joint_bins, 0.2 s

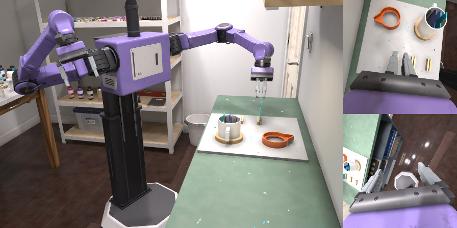R joints 114 127 121 142 -14 -137 -77, 241 -420 314, 43 -3 -90, -50 -84 -21, 94. L joints 109 55 65 89 107 62 -59, 605 222 146, 26 -51 -82, -89 -45 0, 16. Torso joints 753. Base. Camera 1182 -971 584, -64 68 -37, 74 67 -4

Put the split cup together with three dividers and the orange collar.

128 128 129 128 128 128 128 255 121 128 127 127 129 121 127 43 128 128 128 128
